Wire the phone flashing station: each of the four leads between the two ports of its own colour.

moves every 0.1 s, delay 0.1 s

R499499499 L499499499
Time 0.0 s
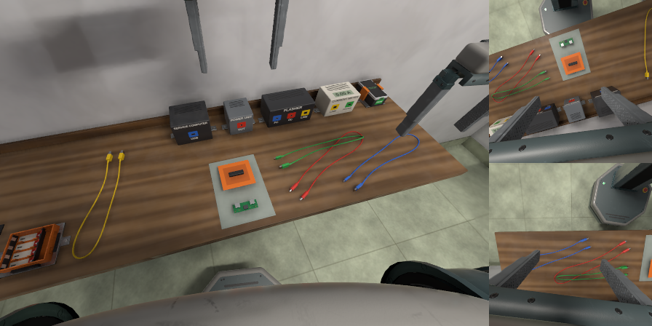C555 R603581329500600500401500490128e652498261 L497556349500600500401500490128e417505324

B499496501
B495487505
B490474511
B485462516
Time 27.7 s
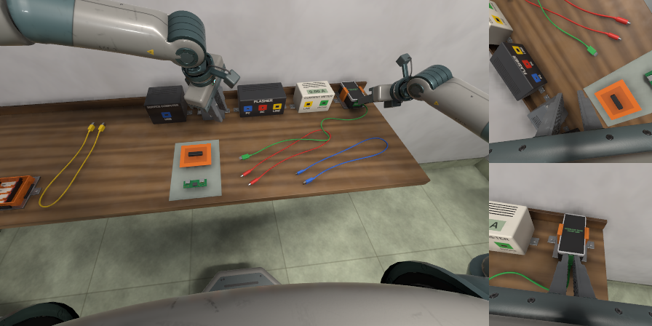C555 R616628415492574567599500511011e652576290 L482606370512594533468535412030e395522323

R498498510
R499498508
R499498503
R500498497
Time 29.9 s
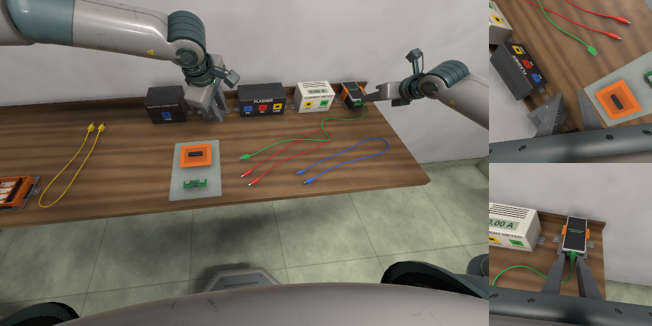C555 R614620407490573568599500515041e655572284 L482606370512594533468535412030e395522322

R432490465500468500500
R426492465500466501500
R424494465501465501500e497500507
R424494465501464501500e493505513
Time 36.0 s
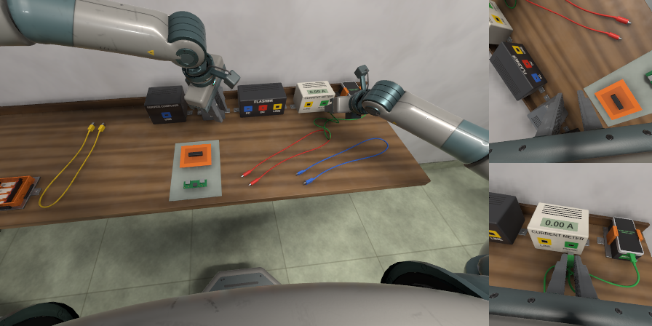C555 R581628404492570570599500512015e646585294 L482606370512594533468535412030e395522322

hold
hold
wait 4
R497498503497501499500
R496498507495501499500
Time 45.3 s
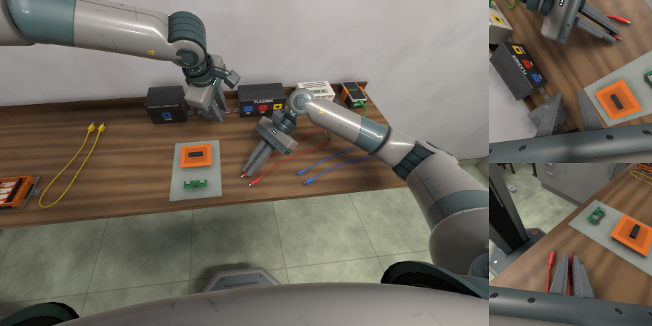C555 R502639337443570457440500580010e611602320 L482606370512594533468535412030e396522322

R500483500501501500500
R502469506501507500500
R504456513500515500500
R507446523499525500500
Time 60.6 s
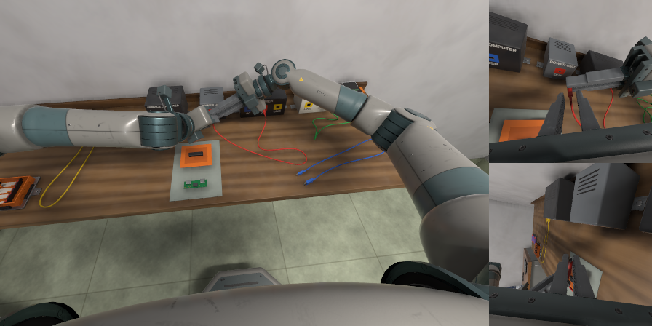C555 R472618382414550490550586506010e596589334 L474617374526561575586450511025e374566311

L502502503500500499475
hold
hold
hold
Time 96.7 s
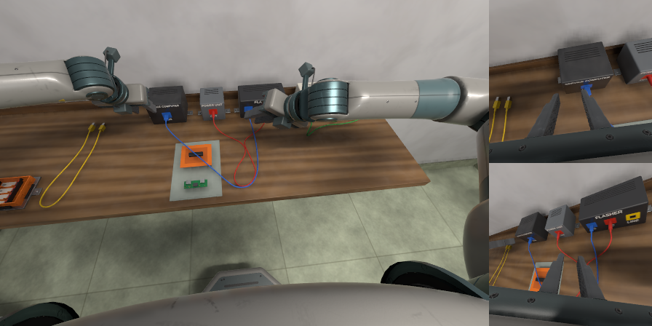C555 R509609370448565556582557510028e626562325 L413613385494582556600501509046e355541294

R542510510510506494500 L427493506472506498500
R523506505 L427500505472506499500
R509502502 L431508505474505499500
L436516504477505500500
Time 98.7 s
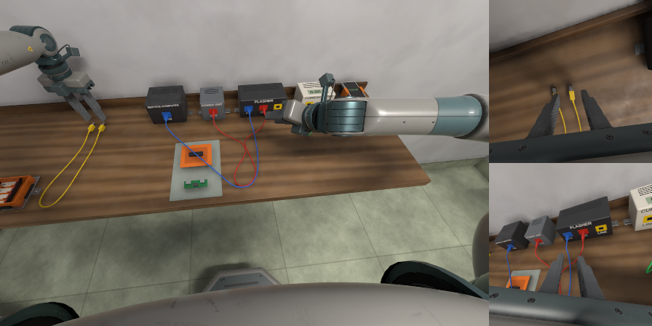C555 R522612374456561566586550510028e636565316 L363630390500600500600500496046e365547305

L501507501500500500478
L502514503500499500500
L503522504
L502523504
L501520502500499500500
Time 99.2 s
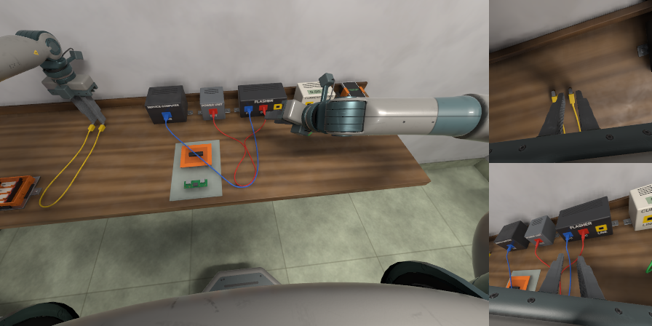C555 R522612374456561566586550510028e635565317 L363634391500600500600500497024e367550307

R500499499 L501515500
L501509499
L500505499500500500476
hold
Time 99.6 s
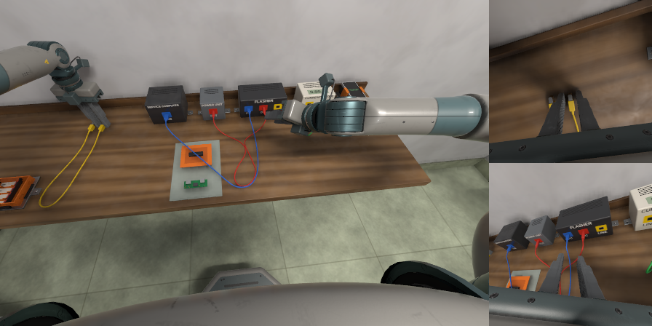C555 R522612374456561566586550510028e635565316 L363640392500600500600500498024e369553308

hold
hold
L501499498
L501493498
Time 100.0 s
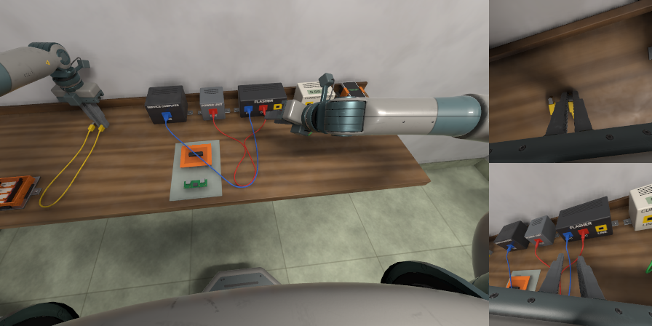C555 R522612374456561566586550510028e635565317 L363641392500600500600500498011e369554309

L501484497
L505469490501500499500
L511457482501500498500
L524446481500499496500e484470483
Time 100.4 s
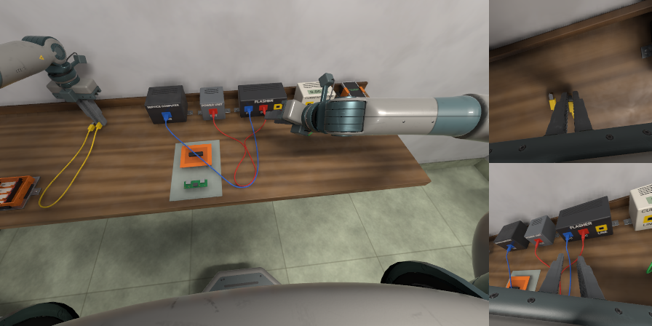C555 R522613374456561566586550510028e635565316 L364635390500600500600500498011e367551307

L535439487499499493500e494468491
L545435494499499491500
L550436498499499490500
L556441498499499489500
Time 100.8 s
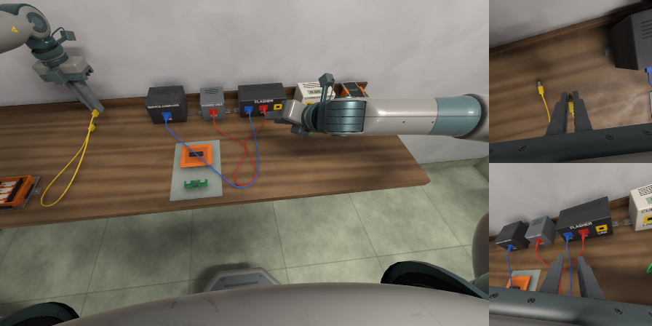C555 R522613374456561566586550510028e635565317 L376614387508600501600492499011e362540301

L560447498499499488500
L567455498500498487500
L571464498500498486500
L575473498500498485500
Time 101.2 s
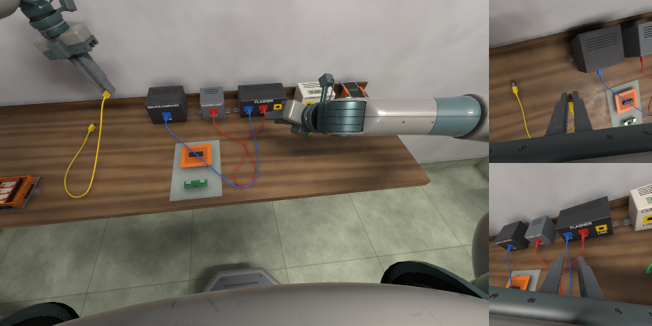C555 R522613374456561566586550510028e635565317 L397597386521598501598479501011e364533302

L577480498500498484500e511500511
L579486498500498483500e512503513
L580490498500498483500
L580494498501498483500
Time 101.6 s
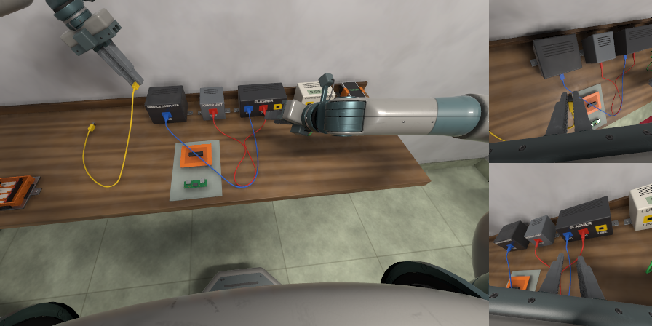C555 R522613374456561566586550510028e635565317 L427590386541591501591459503011e368533306

L580497499501498483500
L580499499501498483500
L580499499501498483500
L580499498501498484500
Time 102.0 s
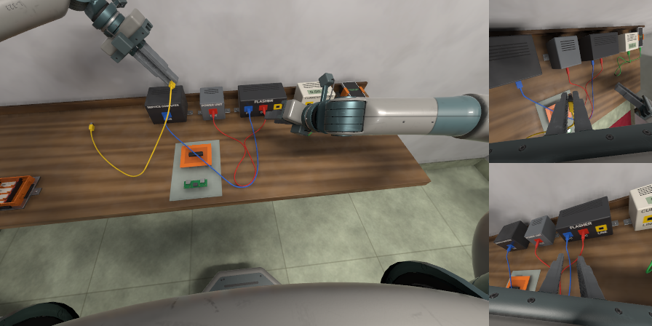C555 R522612374456561566586550510028e635565317 L451590386556583503583444505011e371536309

L580500498501498484500e520517517
L580502498502498484500
L579506498502498484500
L577512499502497484500
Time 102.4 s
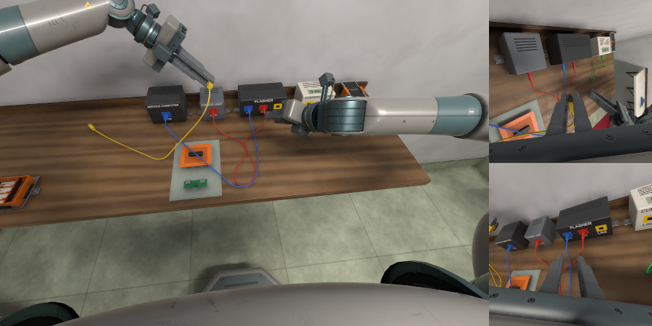C555 R522612374456561566586550510028e635565317 L479590386570571505571430506011e377541315

L575521499501498485500
L567535499501498486500
L558547499502498488500
L546551499502498491500
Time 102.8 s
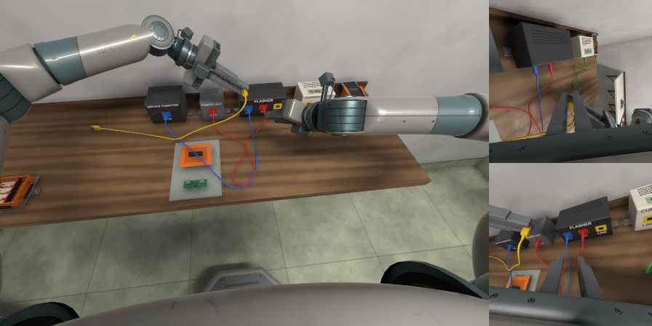C555 R522612374456561566586550510028e635564317 L504598386581558507558419506011e386553322

L537548499501498493500
L528539499501499495500
L521530499501499496500
L512518499
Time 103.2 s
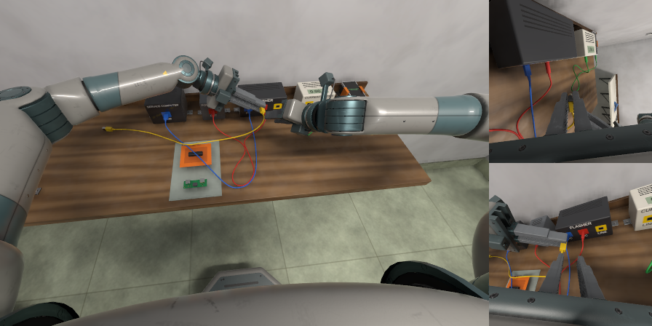C555 R522612374456561566586550510028e635564316 L517615386586551510551414506011e396570324

hold
hold
hold
hold
hold
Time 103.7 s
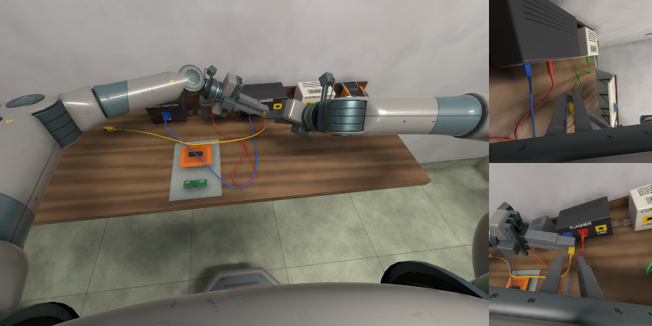C555 R522612374456561566586550510028e635565317 L519618386586550510550413506011e397572324

L498498499
hold
L498498499
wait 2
R496503504
R493508509
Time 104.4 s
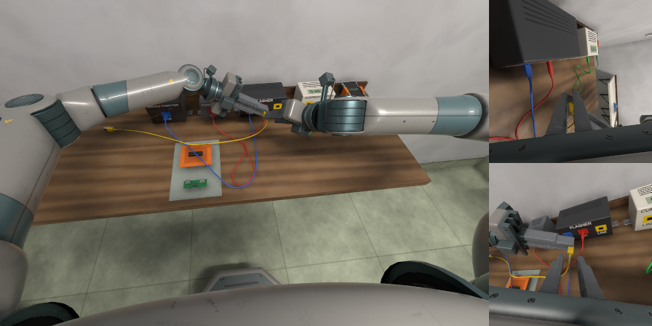C555 R522612374456561566586550510028e635565317 L519617386586550510550413506011e397572324

R490512513
R489513515e485506511
R490511513501500499500
R493508509
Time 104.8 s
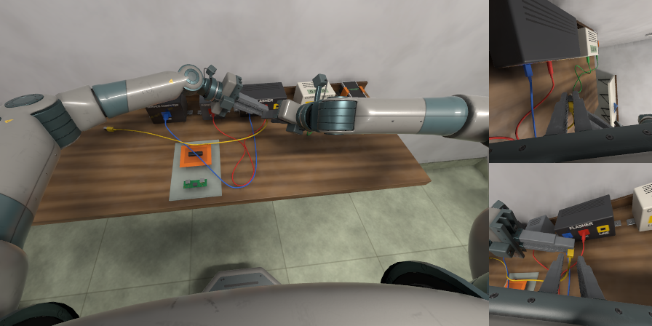C555 R519616378456561566586550510028e632567319 L519617386586550510550414506011e397572324

R495505504
R497503502500500500472
R498501501
hold
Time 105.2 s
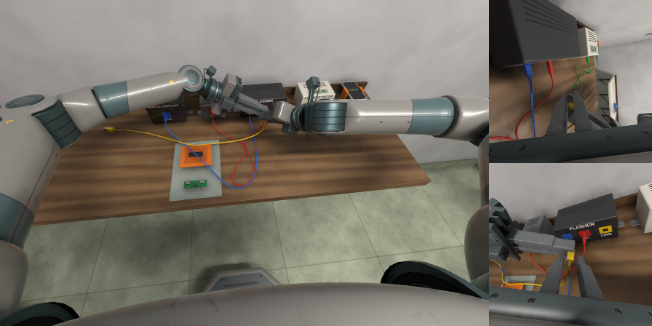C555 R517619381457561566586550511014e630568321 L519618386586550510550413506011e397573324

hold
L499498498500500500513
hold
hold
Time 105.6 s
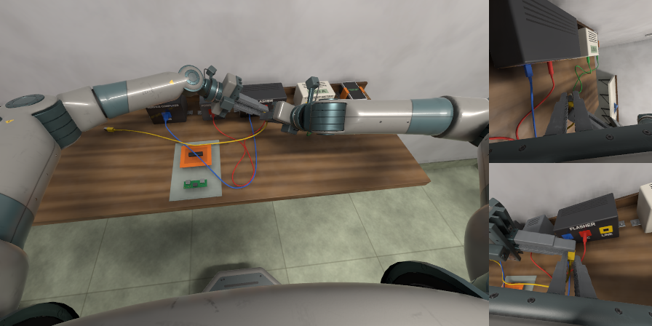C555 R517619381457561566586550511013e630569321 L519618386586550510550414506024e397572324

hold
L498498499
L493495499
R500499499 L486491498
R504502503501500496500 L477485495501499500500
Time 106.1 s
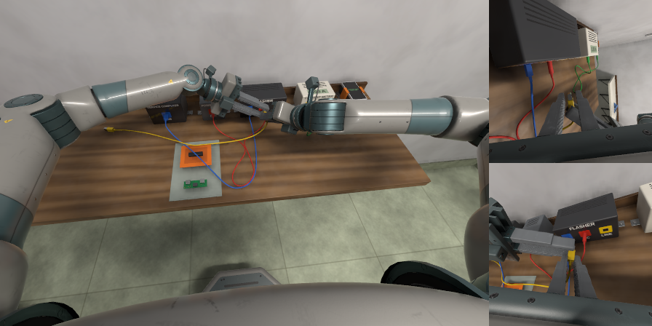C555 R517619381457561566586550510013e629568321 L518618386586550510550414506024e396572324

R509506507501500491500 L472481490501498502500
R513509511501500487500 L473477481503494505500
R516511513501501485500 L477476471505491509500
R516511513502501486500 L482477466506490509500
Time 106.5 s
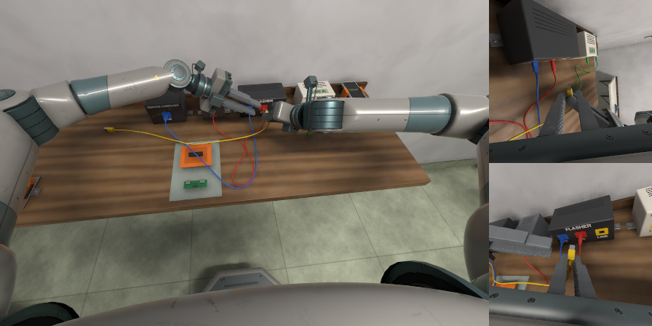C555 R521622384463565567591540511013e628567323 L509611383583553515553415506024e385559320

R515509510502501487500e491493509 L486480469505492508500
R512508508501500489500e492493508 L489484473504493507500
R510507508501500491500e493494507 L491486476503494507500e503444495
R510507508501500491500 L492487476503494507500e498466493
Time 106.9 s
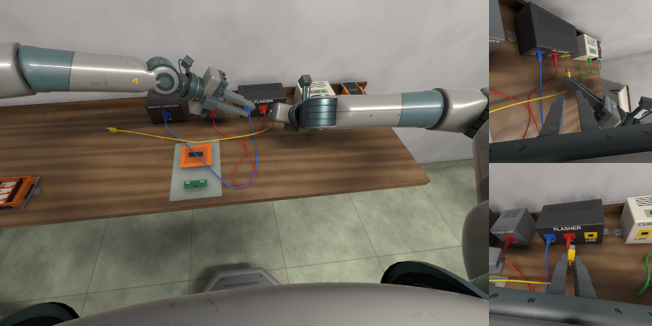C555 R525625388472568568595528511013e626565325 L504605374576559526559420507024e381539318

R513509510501500489500 L491487474504494507500
R517512514502500485500 L490485472505493507500
R518512516502500483500 L491486478505494506500
R516511514502500484500 L495490487
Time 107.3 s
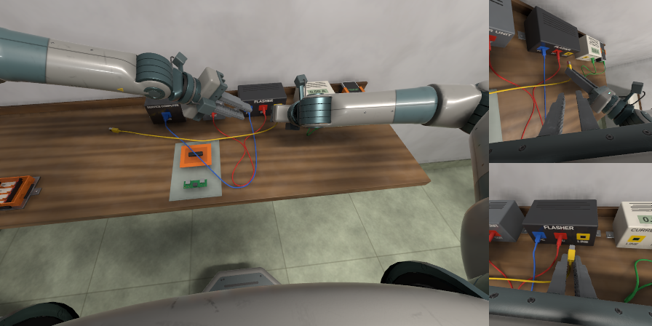C555 R530628391481570569598515512013e623564327 L501601365569564535566425508024e378532315

R512508509501500489500
R507504504
R503501501 L500499499500500500500
hold
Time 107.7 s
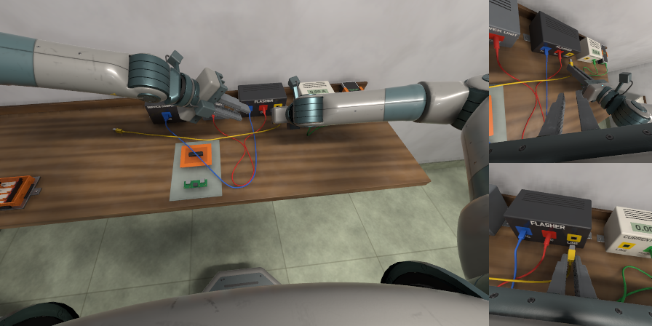C555 R534632395491571570599500512013e620563329 L500598362566565539568427508024e377532314

hold
hold
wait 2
L501500499
hold
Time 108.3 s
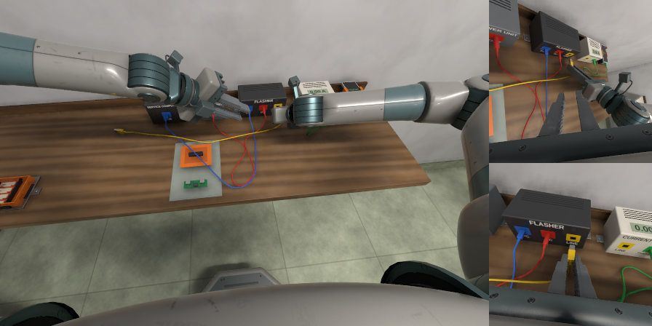C555 R534632396492571570599500512013e620563329 L500598363566565539568427508024e377532314

hold
hold
R499498503
R498497507499500500500
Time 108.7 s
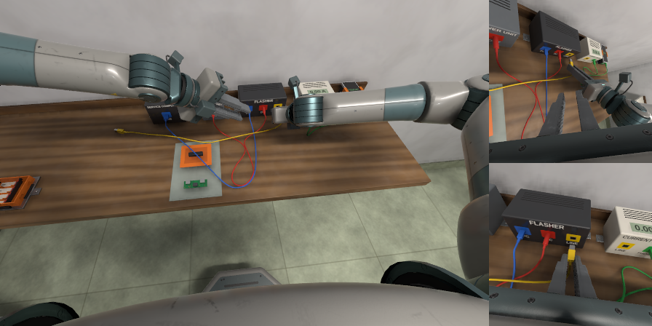C555 R534632396492571570599500512013e620563329 L500599363566565539568427508024e377533314

R498497509e493495505
R499498509e495495504
R499499506
R499499505
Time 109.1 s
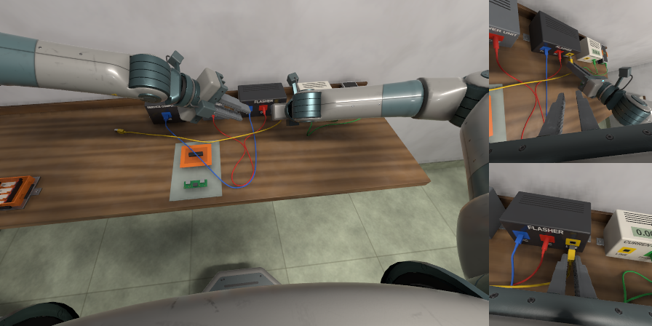C555 R534632399492572569599500512013e619562330 L500599363566565539568427508024e377533314

R499499504
R499499504
R499499505
R499499506
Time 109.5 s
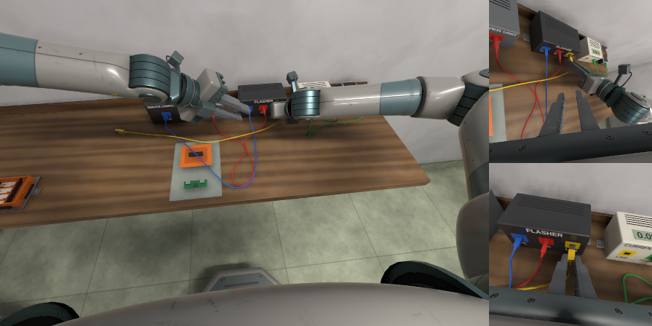C555 R534632401492572569599500512013e619562331 L500599363566565539568427508024e377533314

R499499507
R499499509
R499499511 L500500499
R499499511
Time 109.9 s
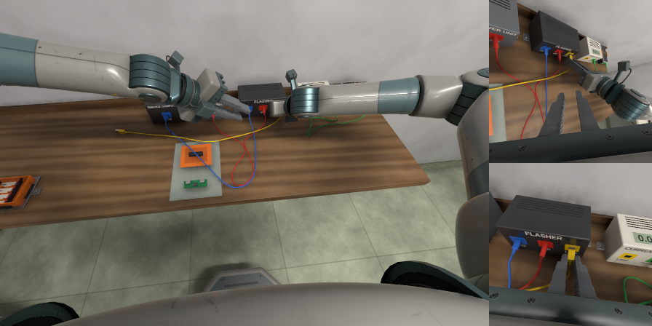C555 R533631403491572569599500512013e618562331 L500599363566565539568427508024e377533314

R499499513
R498499515
hold
R499499510
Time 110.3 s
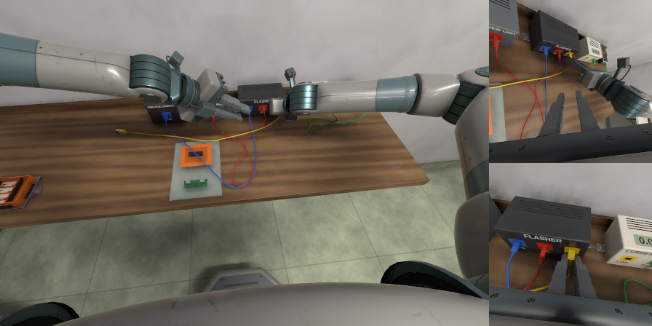C555 R533632405492573568599500512013e617562333 L500599363566565539568427508024e377533315

R500499505
R500499499
R500499498
R500499498
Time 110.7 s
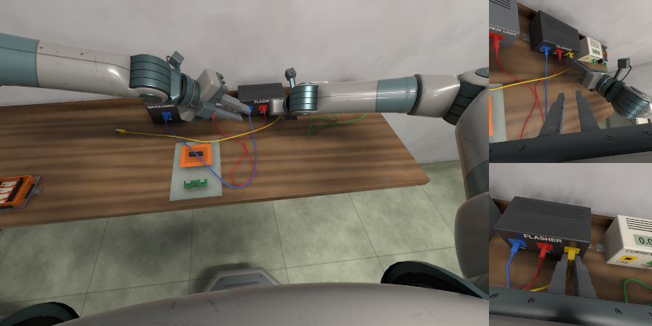C555 R533632404492572569599500512013e617562332 L500599363566565539568427508024e377533314

Re499497501
hold
hold
hold
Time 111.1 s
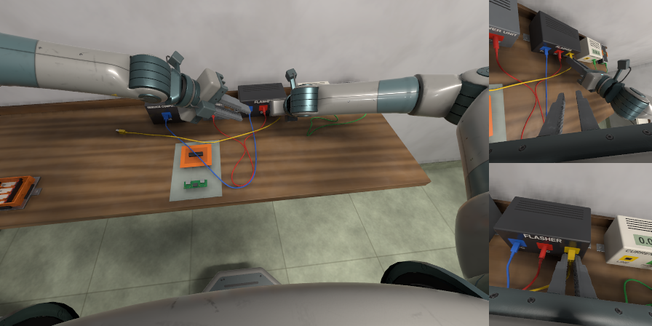C555 R533632403492572569599500512013e617561331 L500599362566565539568427508024e377533314

R500499498500500499512
hold
hold
R500499499
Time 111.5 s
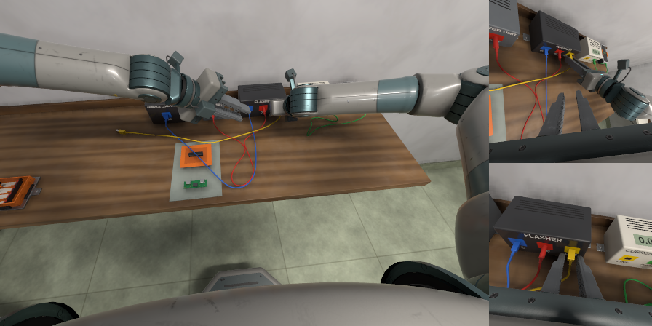C555 R533632403492572569599499512025e617561332 L500599362566565539568427508024e377533314

R500496497 L492500500500498501522e500494498
R500490493 L477502503498494504500e494491493
R501482487 L458503507496489508500e488485487
R502476482500500501500 L440505510494485511500e482481481
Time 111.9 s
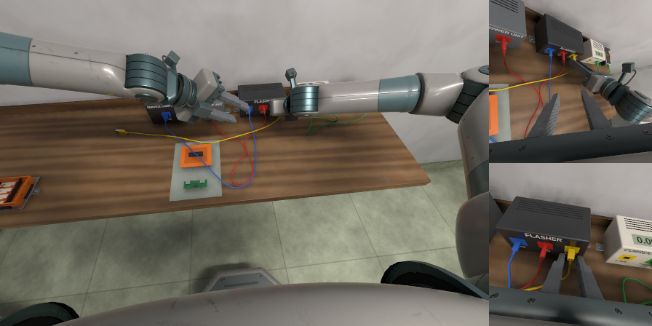C555 R533630402492572569599499512025e617561331 L496599363562567540569429512046e376531313

R508469476500500505503 L429506511493482512500e482478478
R516463470499500512500 L425507512491481513500e482480478
R528464464498501521500 L425507512490481512500e484482479
R537471459498501529500 L426507512489481512500e488484482
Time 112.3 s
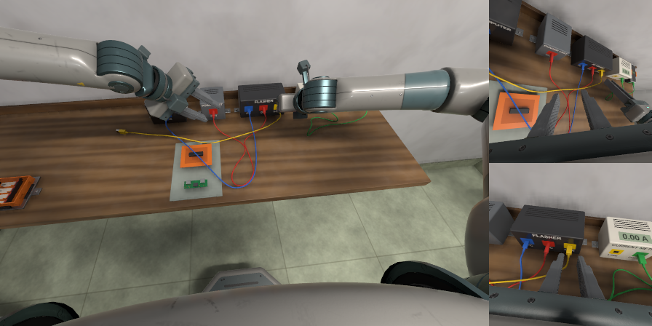C555 R537619394486571569599508512028e625556327 L472602367544578545574441532046e370525305

R542481457497501532500 L426507512489480511500e489487484
R539488461498500530500 L425507513488480510500e491490486
R529493470499500524500 L424508513487479509500e493493489
R515497482 L423508513486479508500e495496492
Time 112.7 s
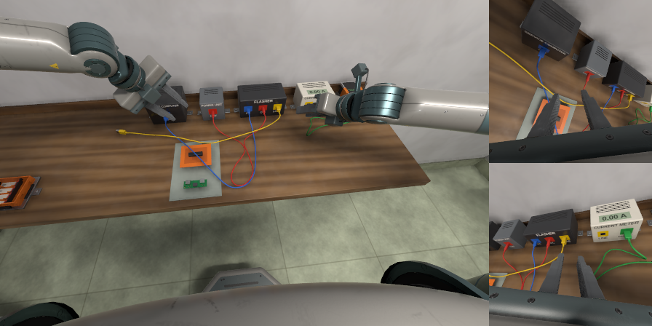C555 R551613380461563567589545510028e652557296 L443605373521589540568457559046e363519298

L422508513485479507500e496499495
R500499498 L422508514484478506500e498500498
L423509513484478505500
L425511512485478504500
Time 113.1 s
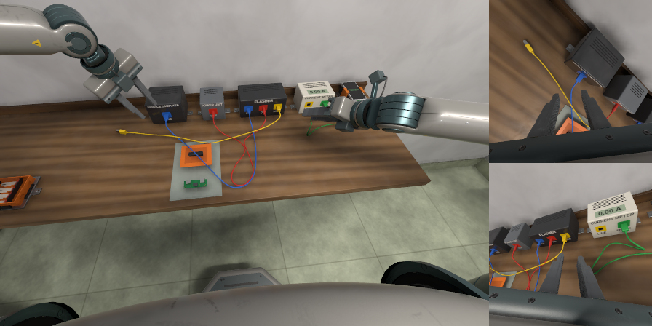C555 R553613378458561567586549510028e655557291 L420607377508596528555473579046e362519295

L428516511485479503500
L435522510486481502500
L445530509488483501500
L456538507490486501500
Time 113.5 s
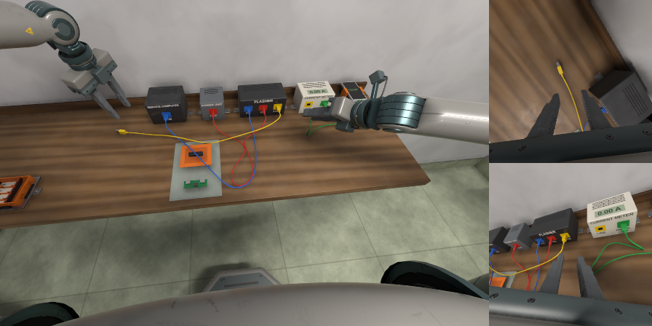C555 R553613378458561567586549510028e655557291 L396614381501599511534490593046e362523297

L465540505492488500500
L473537504494490500500
L481528502497493500500
L490516501
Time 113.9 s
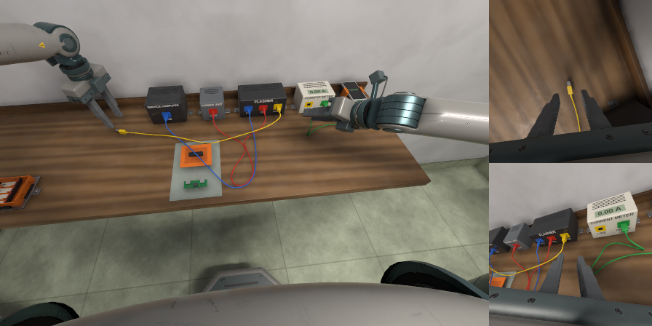C555 R553613378458561567587549510028e655557291 L384627383500600501520499598046e365532303

hold
hold
hold
hold
L498507499500500500478
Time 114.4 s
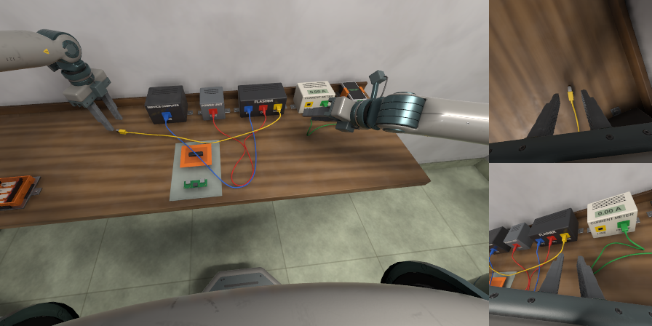C555 R553613378458561567586549510028e655557291 L382630383500600500519500598046e365535304

L496515499e505507507
L495522499e506511509
L496523499e505513508
L498520499
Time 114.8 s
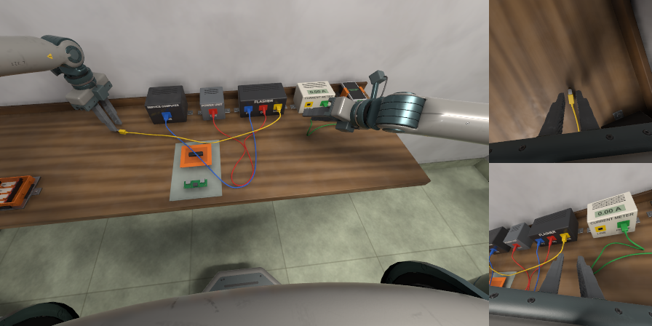C555 R553613378458561567586549510028e655557291 L381634384500600500519500598024e366537305

L499515499500500500500
L500509499
L500505499500500500476
hold
